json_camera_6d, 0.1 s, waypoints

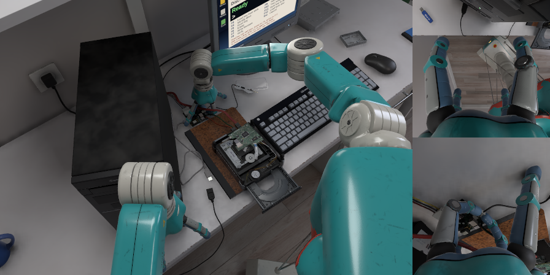R -1 -92 1163, 6 57 82, 66 60 -46, 5, tips 0 -9 111, 87 0 116, 0 9 112, -87 0 116. L -72 184 674, 7 53 84, 16 -84 52, 126, tips 0 73 123, 73 0 123, 0 -73 123, -73 0 123. Camera 937, -7 -53 -84
{"right": {"position": [-0.001, -0.092, 1.163], "rotation": [0.752, -0.567, 0.336, 0.656, 0.599, -0.459], "gripper": 0.005, "thumb": [0.000, -0.009, 0.111], "index": [0.087, 0.000, 0.116], "middle": [0.000, 0.009, 0.112], "ring": [-0.087, 0.000, 0.116]}, "left": {"position": [-0.072, 0.184, 0.674], "rotation": [-0.985, -0.097, 0.141, 0.157, -0.840, 0.519], "gripper": 0.126, "thumb": [0.000, 0.073, 0.123], "index": [0.073, 0.000, 0.123], "middle": [0.000, -0.073, 0.123], "ring": [-0.073, 0.000, 0.123]}}

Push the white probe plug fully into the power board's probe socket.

{"right": {"position": [-0.002, -0.092, 1.162], "rotation": [0.755, -0.561, 0.338, 0.653, 0.604, -0.457], "gripper": 0.000, "thumb": [0.000, -0.005, 0.108], "index": [0.087, 0.000, 0.116], "middle": [0.000, 0.003, 0.108], "ring": [-0.087, 0.000, 0.116]}, "left": {"position": [-0.072, 0.184, 0.674], "rotation": [-0.985, -0.097, 0.141, 0.157, -0.840, 0.519], "gripper": 0.126, "thumb": [0.000, 0.073, 0.123], "index": [0.073, 0.000, 0.123], "middle": [0.000, -0.073, 0.123], "ring": [-0.073, 0.000, 0.123]}}
